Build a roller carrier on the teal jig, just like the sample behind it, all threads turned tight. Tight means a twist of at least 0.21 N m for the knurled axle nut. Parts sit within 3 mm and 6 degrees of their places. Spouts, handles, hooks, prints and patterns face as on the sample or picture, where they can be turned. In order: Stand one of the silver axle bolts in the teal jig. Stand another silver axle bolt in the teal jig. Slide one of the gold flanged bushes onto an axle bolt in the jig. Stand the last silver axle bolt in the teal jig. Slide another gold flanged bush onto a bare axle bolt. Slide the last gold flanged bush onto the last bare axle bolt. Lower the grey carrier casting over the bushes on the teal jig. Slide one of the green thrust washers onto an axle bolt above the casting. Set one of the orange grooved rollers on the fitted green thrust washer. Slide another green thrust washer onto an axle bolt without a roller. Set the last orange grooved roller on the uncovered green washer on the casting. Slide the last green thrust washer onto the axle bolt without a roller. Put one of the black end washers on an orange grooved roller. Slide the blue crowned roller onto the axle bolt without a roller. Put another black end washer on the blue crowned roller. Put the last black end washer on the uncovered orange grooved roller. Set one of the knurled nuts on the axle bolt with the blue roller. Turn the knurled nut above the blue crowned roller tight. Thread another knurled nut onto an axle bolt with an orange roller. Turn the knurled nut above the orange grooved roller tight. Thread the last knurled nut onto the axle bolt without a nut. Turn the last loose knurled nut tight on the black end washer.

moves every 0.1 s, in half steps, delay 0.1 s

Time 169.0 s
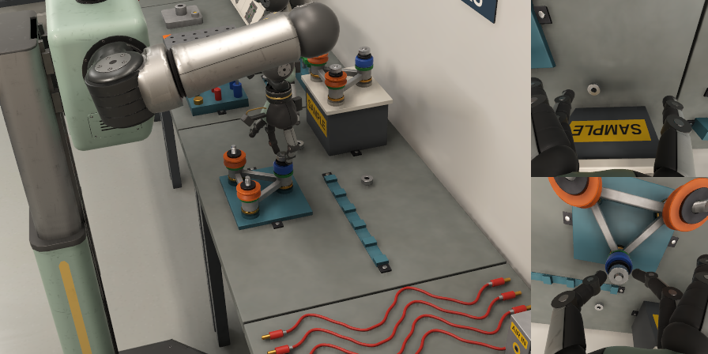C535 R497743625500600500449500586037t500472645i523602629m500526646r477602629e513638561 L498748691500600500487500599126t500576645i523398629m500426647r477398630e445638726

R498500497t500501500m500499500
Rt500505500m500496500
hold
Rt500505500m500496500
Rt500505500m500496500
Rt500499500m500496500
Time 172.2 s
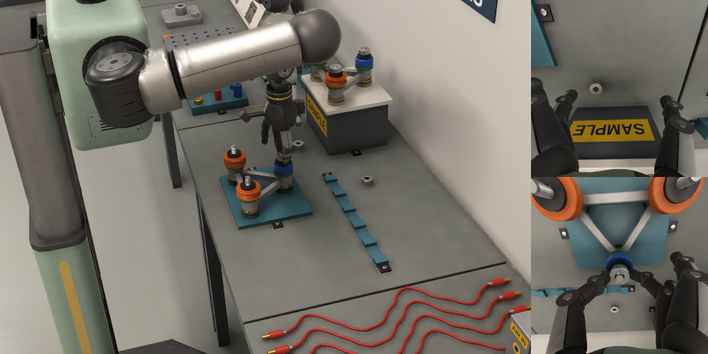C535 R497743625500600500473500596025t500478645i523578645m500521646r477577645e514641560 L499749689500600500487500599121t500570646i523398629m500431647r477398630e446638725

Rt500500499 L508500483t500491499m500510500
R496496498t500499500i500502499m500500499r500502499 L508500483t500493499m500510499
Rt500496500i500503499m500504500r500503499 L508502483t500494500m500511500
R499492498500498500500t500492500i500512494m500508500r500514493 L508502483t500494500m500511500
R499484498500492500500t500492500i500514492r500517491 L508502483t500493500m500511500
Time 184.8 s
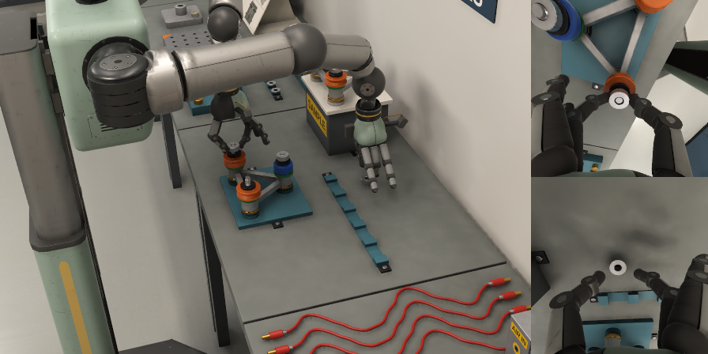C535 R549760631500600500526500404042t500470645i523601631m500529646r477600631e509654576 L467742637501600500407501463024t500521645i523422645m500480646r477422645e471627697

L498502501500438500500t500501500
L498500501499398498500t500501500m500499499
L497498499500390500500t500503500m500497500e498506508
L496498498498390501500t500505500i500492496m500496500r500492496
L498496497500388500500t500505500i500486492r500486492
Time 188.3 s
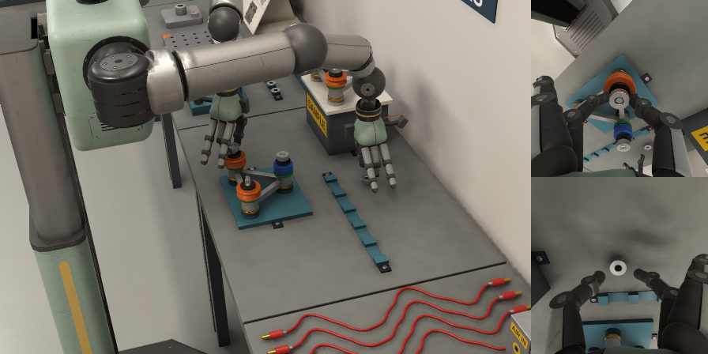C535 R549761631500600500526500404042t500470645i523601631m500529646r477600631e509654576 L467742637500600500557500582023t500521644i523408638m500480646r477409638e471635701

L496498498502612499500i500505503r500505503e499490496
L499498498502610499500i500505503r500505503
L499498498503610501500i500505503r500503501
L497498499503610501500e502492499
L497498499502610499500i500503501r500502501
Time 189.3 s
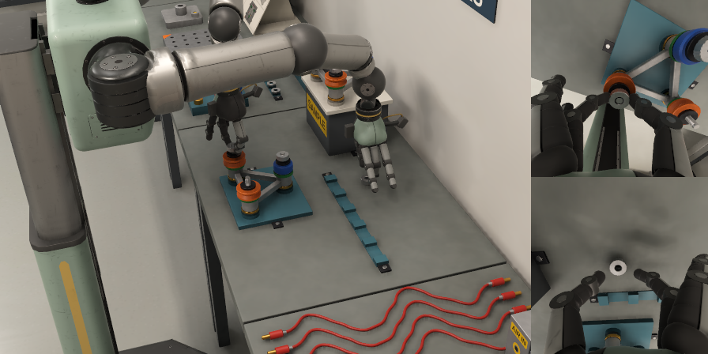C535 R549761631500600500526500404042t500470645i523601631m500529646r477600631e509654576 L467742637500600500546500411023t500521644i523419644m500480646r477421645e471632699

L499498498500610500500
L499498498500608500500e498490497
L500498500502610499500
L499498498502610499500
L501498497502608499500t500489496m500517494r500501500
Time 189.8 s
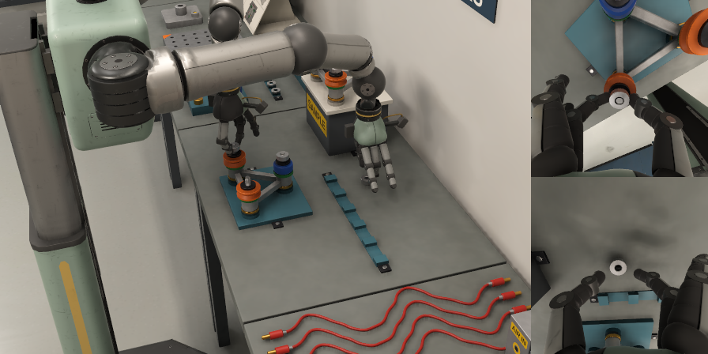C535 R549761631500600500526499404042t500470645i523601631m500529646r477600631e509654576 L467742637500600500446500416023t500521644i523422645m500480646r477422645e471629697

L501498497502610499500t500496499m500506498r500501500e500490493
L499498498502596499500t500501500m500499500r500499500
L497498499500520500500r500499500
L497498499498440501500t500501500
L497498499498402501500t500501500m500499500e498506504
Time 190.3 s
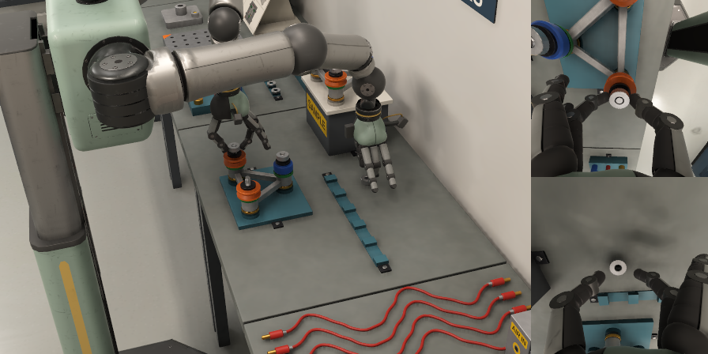C535 R549760631500600500526500404042t500470645i523601631m500529646r477600631e509654576 L468742637501600500403500475027t500523645i523422645m500478646r477421645e471627696

L499498498500398500500t500502500m500497500
R498498497 L499498498500396500500t500504500m500496500
L499498498500396500500
L497498499500398500500t500503499e499508506
L497500499500396500500t500501500i500492496r500492496
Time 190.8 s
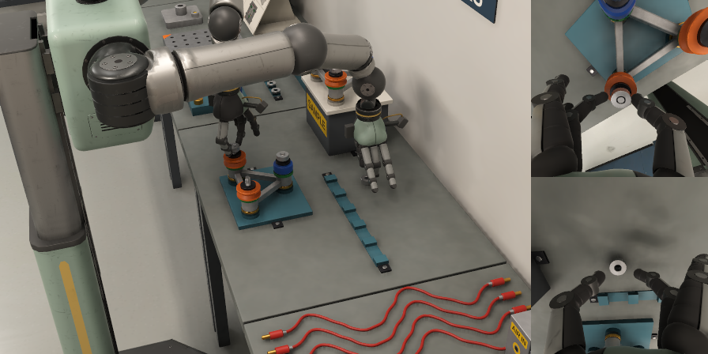C535 R549761631500600500526500404042t500470645i523601631m500529646r477600631e509654576 L468742637500600500463500407034t500527645i523422645m500475646r477421645e471630698

L496498498500398500500i500486492m500499500r500486492
L496498498499396498500i500484491r500484491e499506506
L496498498499396498500i500485490r500487491
L498498497498396501500i500489491r500489492
L498498497498396501500i500495495r500493494e499508506
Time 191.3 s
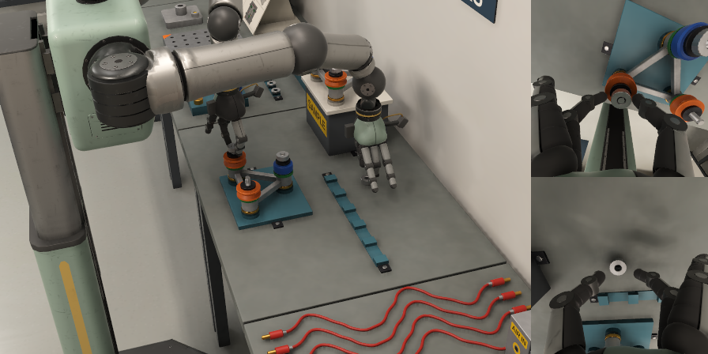C535 R549760631500600500526499404042t500470645i523601631m500529646r477600631e509654576 L467742637501600500557500418036t500528645i523405636m500474647r477405636e471631699

L498500497500396500500i500496497r500495496
L498500497500396500500i500498498
L498498497500398500500i500497498e499506503
L498498497500398500500i500496496
L498498497498396501500i500494494
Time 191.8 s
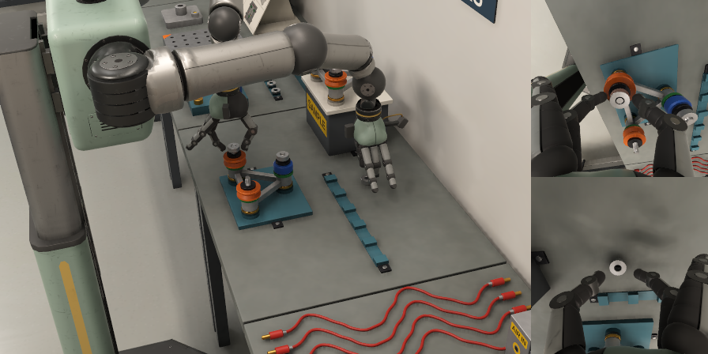C535 R549761631500600500526499404042t500470645i523601631m500529646r477600631e509654576 L467742637500600500600500501036t500528645i523403634m500474647r477397629e471634700

L498498497498394501500i500496496e498508504
L498500497500396500500
L501500497500398500500
L501498497500396500500e499508506
L499498498500396500500
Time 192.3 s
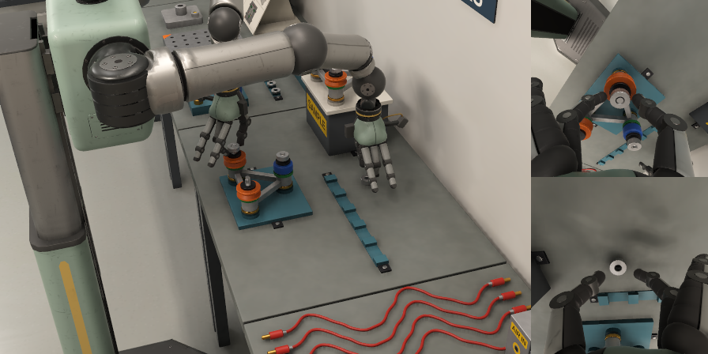C535 R549760631500600500526500404042t500470645i523601631m500529646r477600631e509654576 L467742636500600500555500584036t500528645i523398629m500474647r477398629e471636700

L499500498499398498500
L499500498499396498500e499506506
L499498498500398500500
L499498498498396501500
L499500498498396501500t500498500m500502500e495508508
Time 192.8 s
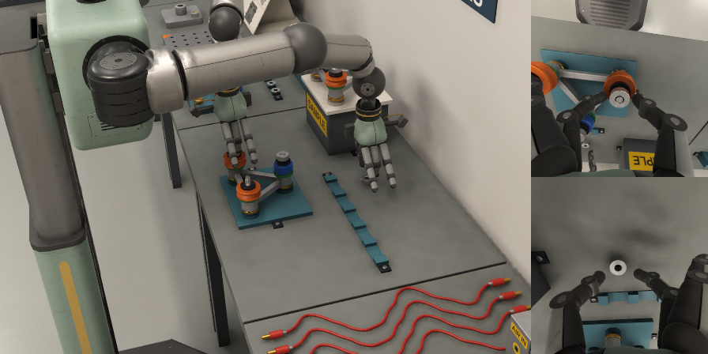C535 R549760631500600500526499404042t500470645i523601631m500529646r477600631e509654576 L467742636500600500462500592036t500528645i523398629m500474647r477398629e471638701

L500500500500396500500t500495500m500505500
L499498498500404500500
L498498497500438500500t500495500m500505500
Lt500498500m500505500
Lt500501500m500505500
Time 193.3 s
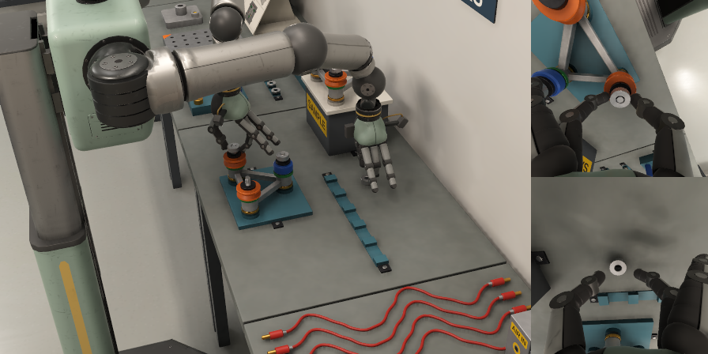C535 R549760631500600500526499404042t500470645i523601631m500529646r477600631e509654576 L468742637500600500405500533028t500524645i523398629m500479647r477398629e471640702

Lt500497499m500504499
L499498498499508498500t500491497i500503502m500511496r500502502
L496500498500546500500t500485495i500505504m500519492r500506505
L496500498502586499500t500484494i500506505m500521491r500508506e501492494
L498498497502606499500t500484495i500506505m500521491r500507506
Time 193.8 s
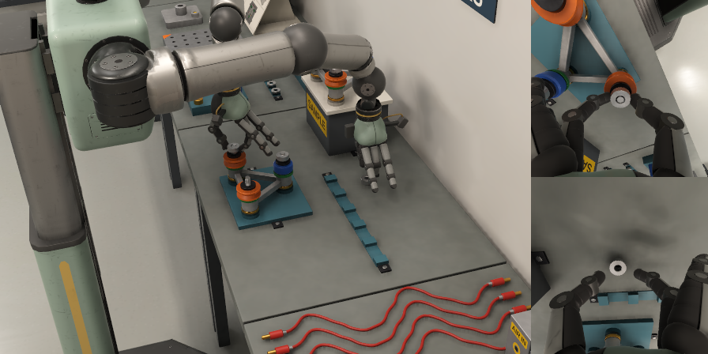C535 R549761631500600500526499404042t500470645i523601631m500529646r477600631e509654576 L468742637500600500411500545024t500523645i523400631m500481646r477400631e470640702

L498498497502610499500i500506505r500506505
L498498497501610502500i500507504r500507504e501492497
L496498498501612502500i500507504
L496498498502610499500i500507504r500503502
L495498496502608499500i500506503m500522491e502490496
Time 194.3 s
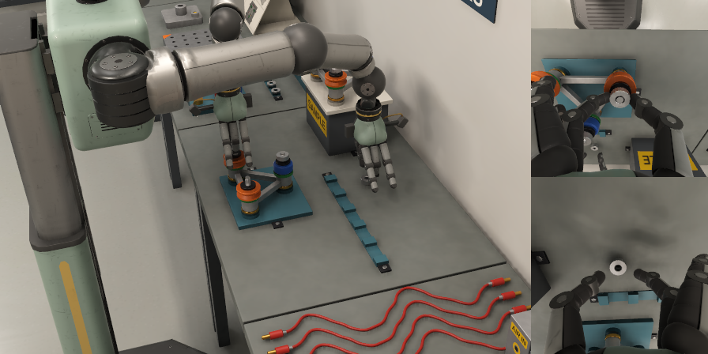C535 R549760631500600500526499404042t500470645i523601631m500529646r477600631e509654576 L467742636500600500492500600023t500522645i523411638m500481646r477413641e471637701

L496498498502610499500
L496498498502610499500i500505503
L497498499503610501500e500490500
L497500499503612501500
L497498499500610500500i500504502e496490498
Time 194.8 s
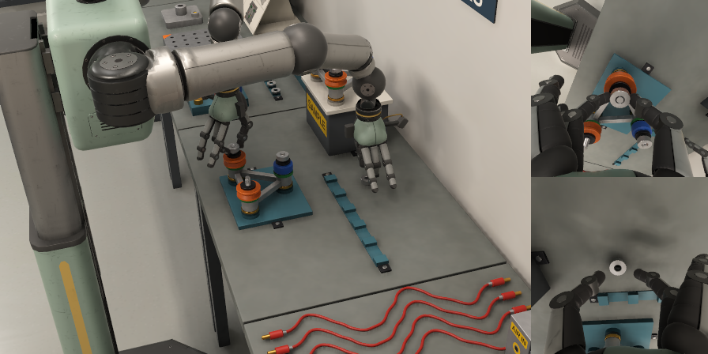C535 R549761631500600500526499404042t500470645i523601631m500529646r477600631e509654576 L467742636500600500582500558023t500522645i523418642m500481646r477413642e471635700

L497498499500608500500
L498498501502610499500
L498498501502610499500
L497500499502610499500e500490500
L499498498502608499500
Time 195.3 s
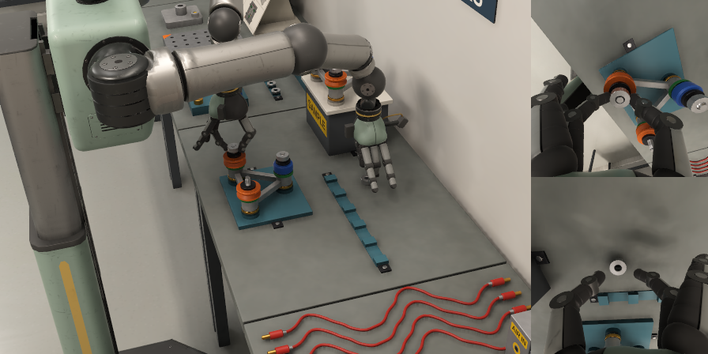C535 R549760631500600500526500404042t500470645i523601631m500529646r477600631e509654576 L467743637500600500591500458023t500522645i523421644m500481646r477413642e471633699

L500498500502610499500
L500500500500610500500e496490498
L500498500500610500500
L499498498502610499500
L501500497502608499500
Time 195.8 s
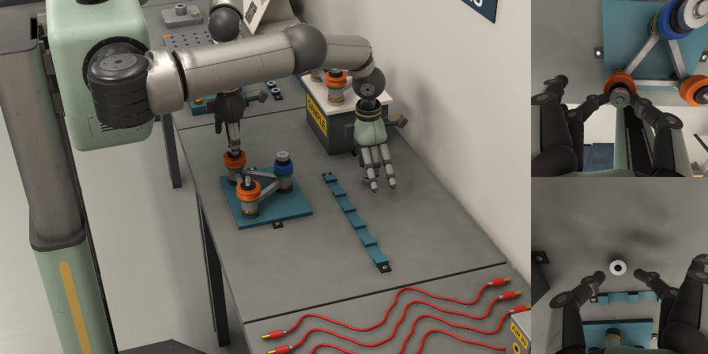C535 R549761631500600500526499404042t500470645i523601631m500529646r477600631e509654576 L467743637500600500510500401023t500522645i523421644m500481646r477413642e471630698

L501498497502608499500e501492497
L501498497500610500500
L499500496500612500500t500489496i500501501m500516494r500499499e499490496
L498498497502612499500t500496499i500501500m500506498r500499500
L499498498502594499500t500501500i500500499m500499500
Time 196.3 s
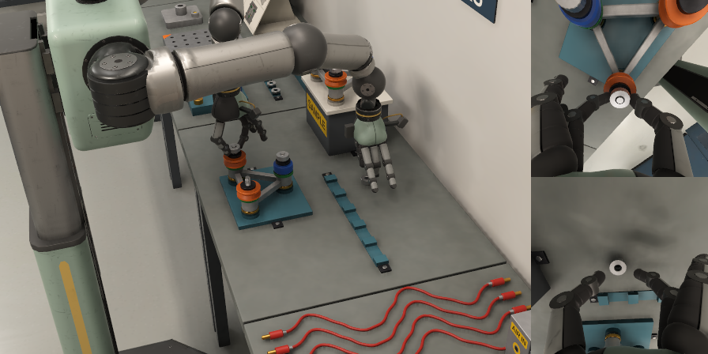C535 R549761631500600500526499404042t500470645i523601631m500529646r477600631e509654576 L468743637500600500420500440023t500522645i523421644m500481646r477414642e471628697

L499498498500522500500i500499500r500499499
L499498498500440500500t500501500i500499500
L499498498500404500500t500501500m500499500r500501501e501506504
L499498498500398500500t500503500i500499499m500497500
L497498499498398501500t500505500i500491496m500494500r500494496
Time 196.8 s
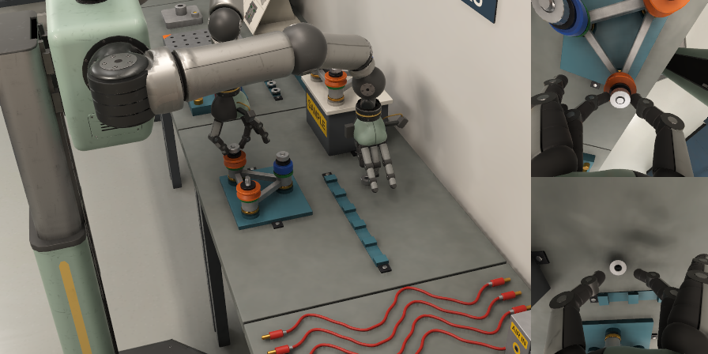C535 R549760631500600500526499404042t500470645i523601631m500529646r477600631e509654576 L468743637500600500421500438028t500525645i523421644m500479647r477413641e471628696

L496500498498396501500i500484491m500495500r500489492e497508509
L496500498500398500500t500502500i500484490r500491494
L496498498500398500500i500487491
L496498498500396500500t500499500i500491493r500492493
L497498499500398500500i500494495r500494495e499506506
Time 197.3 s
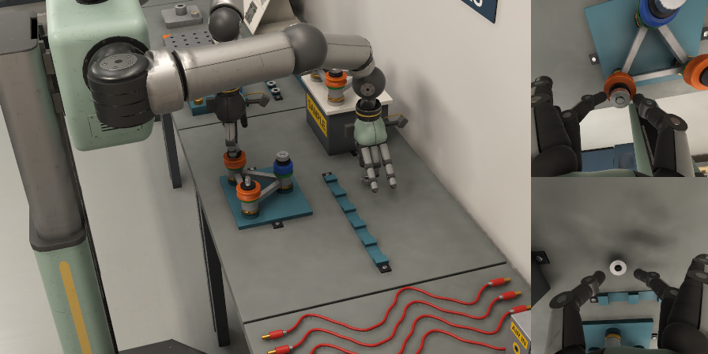C535 R549760631500600500526500404042t500470645i523601631m500529646r477600631e509654576 L467743637500600500506500400038t500529645i523404634m500474647r477405636e471631698

L498498497499396498500r500494495
L498498497500396500500i500496497
L496498498500398500500e501508504
L496498498500396500500i500498498
L498498497500396500500i500499499
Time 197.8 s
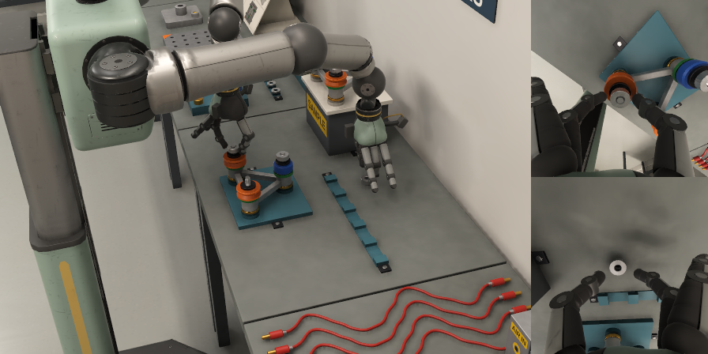C535 R549760631500600500526499404042t500470645i523601631m500529646r477600631e509654576 L467742637500600500586500449037t500528645i523398630m500473647r477398629e471633699

L498500497498398501500e498506504
L498500497498396501500
L499498498500396500500
L499498498500398500500
L499498496500398500500e501506504
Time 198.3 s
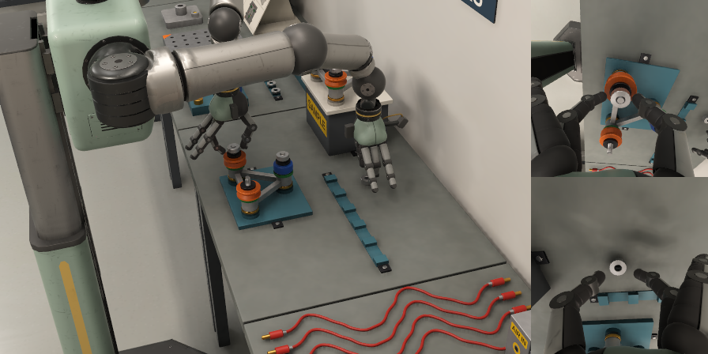C535 R549760631500600500526499404042t500470645i523601631m500529646r477600631e509654576 L467742636500600500591500542037t500528645i523397629m500473647r477398629e471635700

L499498496500396500500
L499500498500398500500
L499500498500396500500e499508506
L499498498499396498500
L501498497499398498500
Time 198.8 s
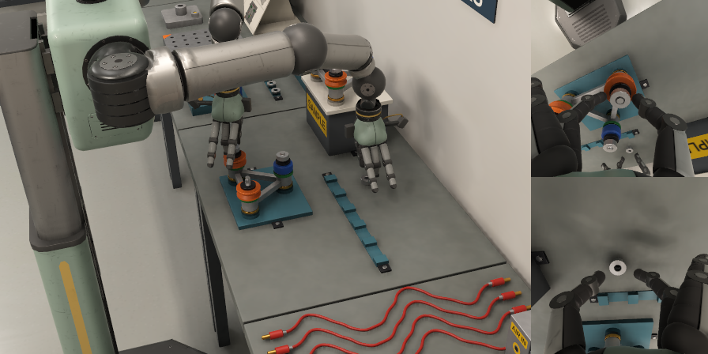C535 R549761631500600500526499404042t500470645i523601631m500529646r477600631e509654576 L467742636500600500516500599037t500528645i523397629m500473647r477398629e471637700

L499500498498398501500e497506502
L499500498498398501500
L499498498500396500500t500498500m500502500
L500498500500398500500t500494500m500505500
L499500498500406500500e499506503
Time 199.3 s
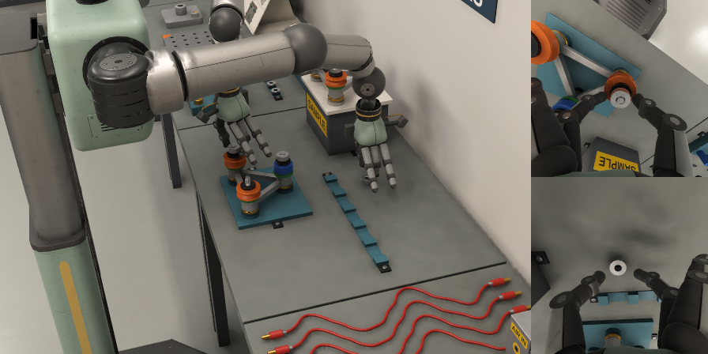C535 R549760631500600500526500404042t500470645i523601631m500529646r477600631e509654576 L468742636500600500428500569037t500528645i523397629m500474647r477398629e471639701

L499500498500440500500t500494500m500505500
L499498498500480500500t500500499m500505500
Lt500501500m500505500
Lt500496499m500503499
L498498497500508500500t500489497i500504503m500511496r500502502
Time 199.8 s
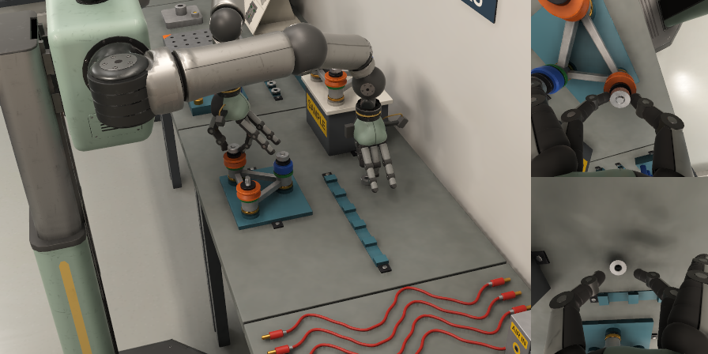C535 R549760631500600500526499404042t500470645i523601631m500529646r477600631e509654576 L468743636500600500405500530027t500525645i523397629m500480647r477398629e471640702

L498498497500546500500t500484495i500506505m500518493r500505504
L498498497502586499500t500483494i500506505m500521491r500508506
L498498497502606499500t500483494i500506505m500522491r500507505e502492499
L498498497500610500500i500506505r500506505
L498498497500612500500i500507505r500507504e499490498
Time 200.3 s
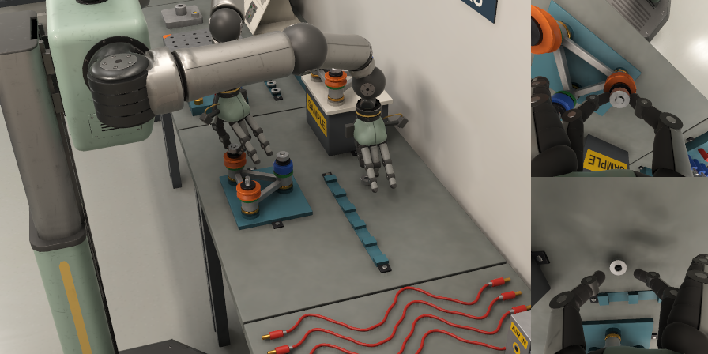C535 R549760631500600500526499404042t500470645i523601631m500529646r477600631e509654576 L468743636500600500434500575023t500522645i523404634m500481646r477405635e471639701

L498498497502610499500i500507504r500507504
L496498498502610499500i500506504r500507504
L496498498502608499500i500507504r500507504e499492498
L496498498502612499500i500507504r500507504
L496498498503612501500i500504502r500507504e502490499
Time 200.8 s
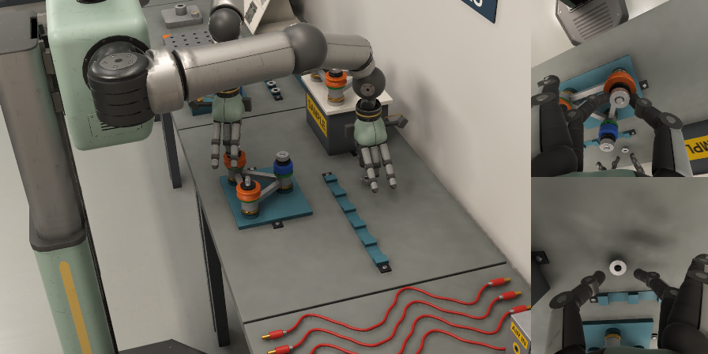C535 R549761631500600500526499404042t500470645i523601631m500529646r477600631e509654576 L467743636501600500531500595023t500522645i523413641m500481646r477415641e471637700

L496498498501610502500i500503501r500505502
L497498499500610500500i500503501e496490498
L497498499502608499500
L497498499502610499500i500503501
L497498499502612499500
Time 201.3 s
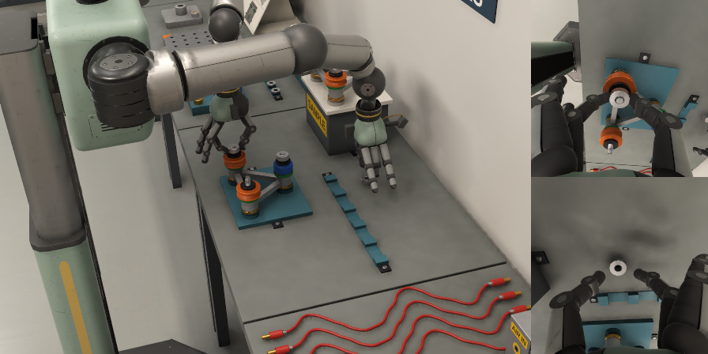C535 R549761631500600500526499404042t500470645i523601631m500529646r477600631e509654576 L467743636500600500598500522023t500522645i523420644m500481646r477422645e471634699

L498498501502612499500e499490498
L498498501502610499500
L499498498502610499500
L499498498500610500500e497490499
L500498500500610500500
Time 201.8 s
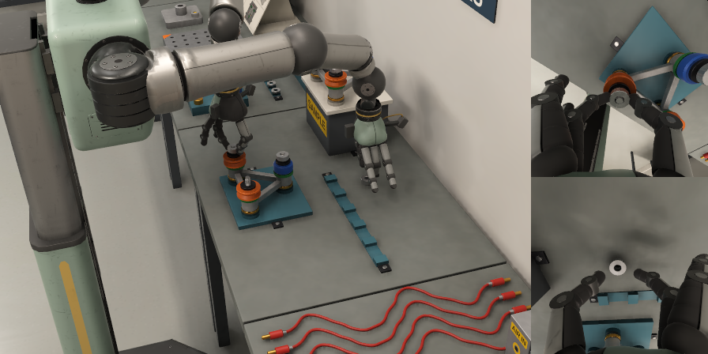C535 R549760631500600500526500404042t500470645i523601631m500529646r477600631e509654576 L467743637500600500568500427023t500522645i523422645m500481646r477422645e471633699

L500498500502610499500
L499498498502610499500e501490494
L499498498502610499500
L501498497500610500500
L501498497500610500500e498490497
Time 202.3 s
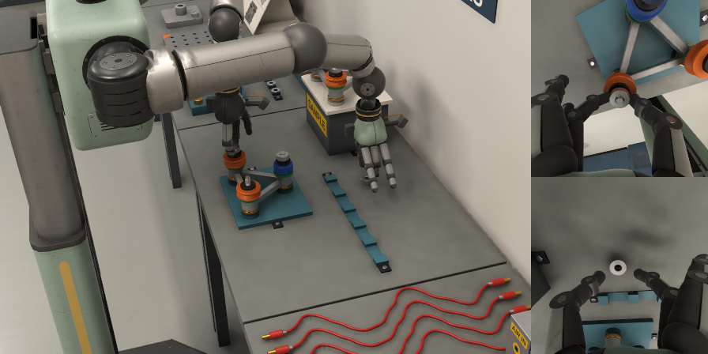C535 R549760631500600500526499404042t500470645i523601631m500529646r477600631e509654576 L467743637500600500472500404023t500522645i523422645m500481646r477422645e472630697

L501498497502612499500t500488496m500517493
L501498497502610499500t500496499m500506498
L499498496500596500500t500501500m500499500
L499498498500518500500
L497498499500436500500t500501500e498502504
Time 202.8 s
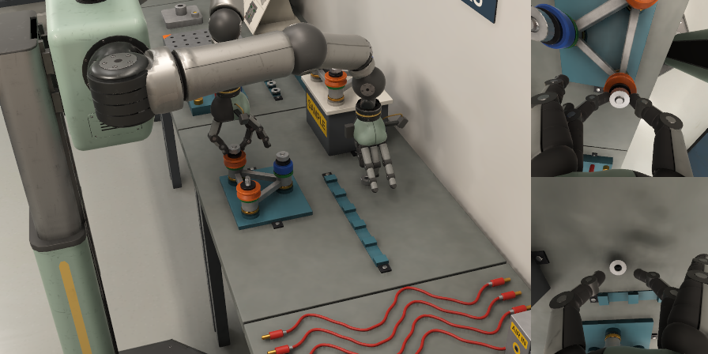C535 R549760631500600500526499404042t500470645i523601631m500529646r477600631e509654576 L468743637500600500404500471026t500523645i523422645m500479647r477422645e472628696

L497498499500398500500m500499500
L497498499500392500500t500503500m500497500
L497498499500390500500t500505500i500492496m500494500r500492496e499508510
L499498498497390499500t500505500i500486493m500495500r500486493
L498498497499390498500i500486492m500497500r500486492
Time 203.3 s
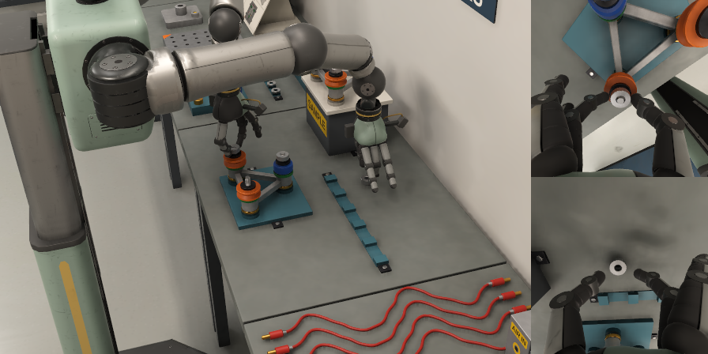C535 R549760631500600500526500404042t500470645i523601631m500529646r477600631e509654576 L467743637500600500457500410032t500526645i523421644m500476647r477421644e471629697

L496498498500388500500t500501500i500487491r500487491e501508504
L496498498498390501500t500499500i500488491r500488491
L496498498498390501500
L496498498500390500500i500494495e499506503
L496498498500392500500r500498498
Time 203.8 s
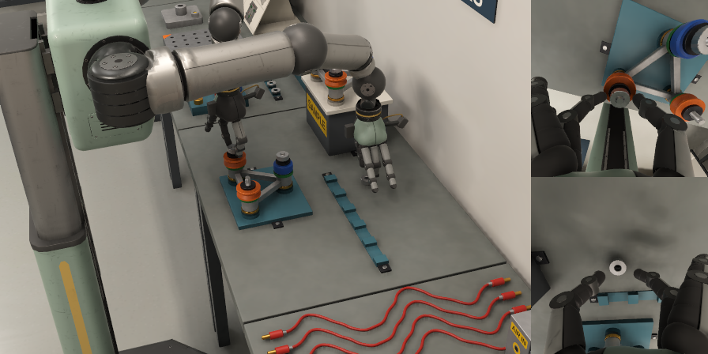C535 R549761631500600500526500404042t500470645i523601631m500529646r477600631e509654576 L467743637500600500556500417038t500529645i523400631m500473647r477400631e471632699

L498498497500392500500
L498498497500390500500r500499499e502508506
L498500497500390500500
L498500497500390500500e501508502
L498500497498392501500
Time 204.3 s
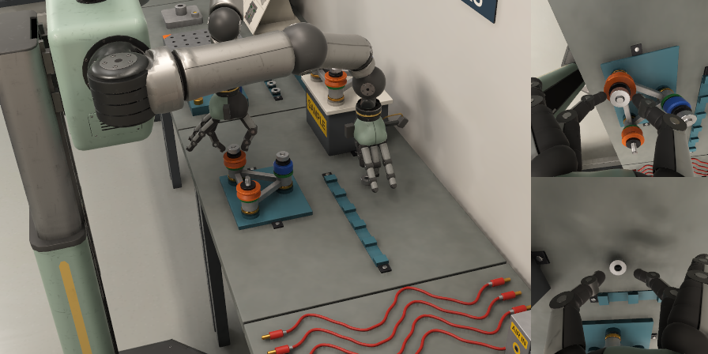C535 R549760631500600500526499404042t500470645i523601631m500529646r477600631e509654576 L467742636500600500600500505037t500528645i523398629m500473647r477398629e471634699

L499498496497390499500
L499498498500390500500e499506503
L499498498500392500500
L501498497500390500500
L499498498500390500500e499506503
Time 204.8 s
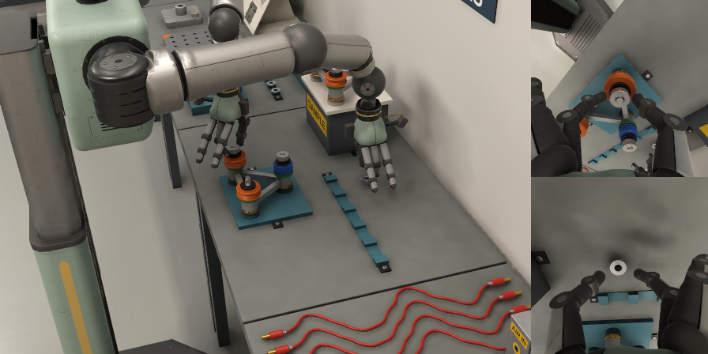C535 R549760631500600500526499404042t500470645i523601631m500529646r477600631e509654576 L467742636500600500547500588037t500528645i523398629m500473647r477398629e471636700

L499500498500390500500
L499500498497390499500
L499498498497392499500e494508506
L499498498500390500500
L499498498500390500500
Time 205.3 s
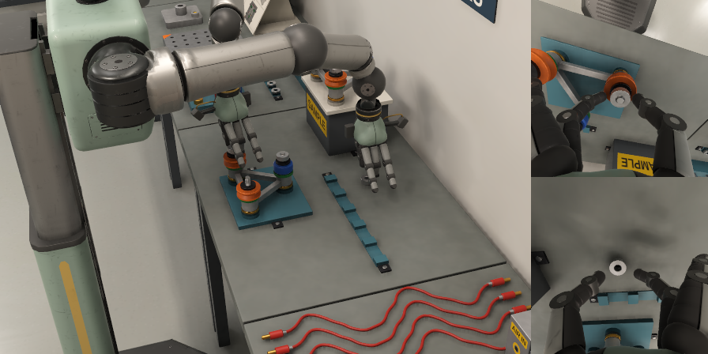C535 R549761631500600500526499404042t500470645i523601631m500529646r477600631e509654576 L468743636500600500448500585037t500528645i523398629m500473647r477398629e471638701

L499500498498396501500
L499500498500436500500e499506503
L499498498500478500500
L499498498500496500500
hold
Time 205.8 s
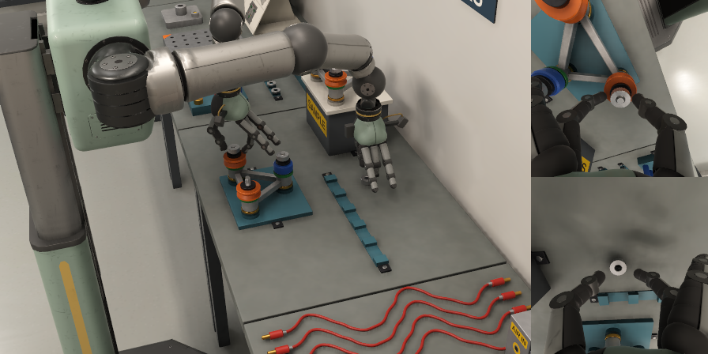C535 R549760631500600500526499404042t500470645i523601631m500529646r477600631e509654576 L468743636500600500405500532037t500528645i523398629m500473647r477398629e471640702

hold
Lt500497500m500502500
L496500498t500494500m500505500
Lm500505500
Lt500494500m500505500
L499500498t500499500m500505500
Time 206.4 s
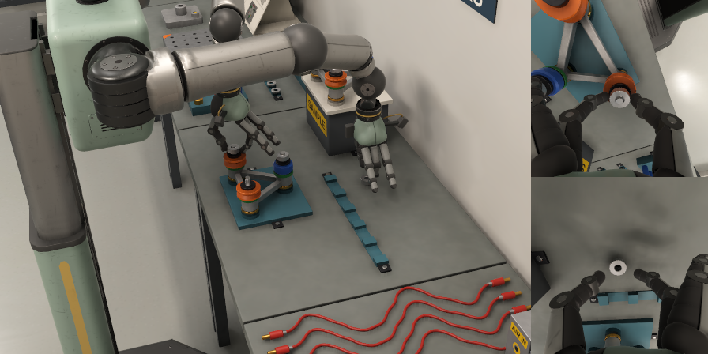C535 R549760631500600500526499404042t500470645i523601631m500529646r477600631e509654576 L467743636500600500405500532029t500524645i523398629m500478647r477398629e471640702

Lm500506500
Lt500493498i500501501m500508497r500501501
L499500498500508500500t500487496i500504504m500515494r500506505
L498500497502544499500t500482493i500506505m500522490
L498498497502582499500i500506505m500521491r500506505e503492493
L498498497500600500500t500483494i500506505m500522491r500506505
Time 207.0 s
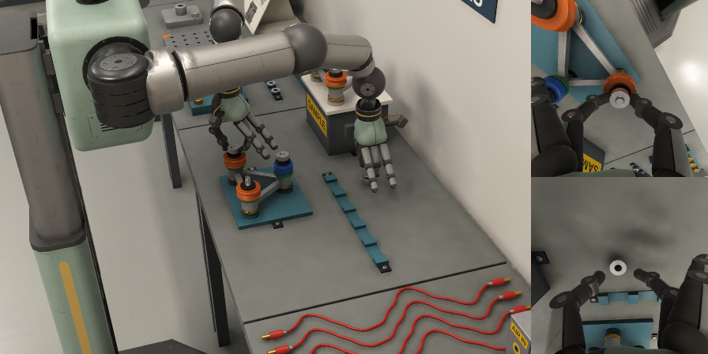C535 R549760631500600500526499404042t500470645i523601631m500529646r477600631e509654576 L467743636500600500415500552024t500522645i523402633m500481646r477402633e471640702

L498498497500602500500i500506505r500507505
L498498497502602499500i500507505r500507505e502490499
L498498497502604499500r500507504
L498498497502602499500r500507504
L496498498500602500500i500505503r500507504e497490499
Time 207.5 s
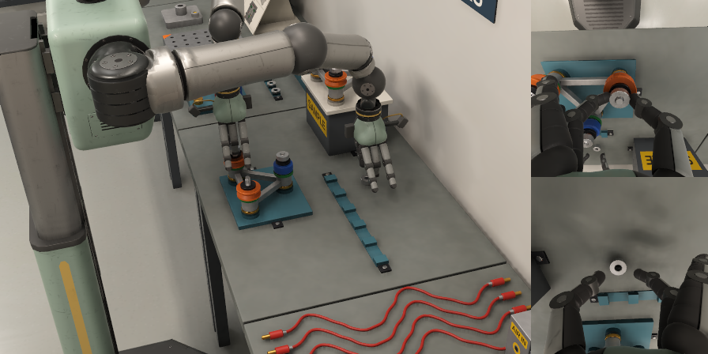C535 R549761631500600499526499404042t500470645i523601631m500529646r477600631e509654576 L467743636500600500495500600024t500522645i523411639m500480646r477412640e471638701

L496498498501602502500i500505503r500507504
L496498498503602501500
L496498498502604499500i500503502
L497498499502604499500e498490501
L497498499500602500500
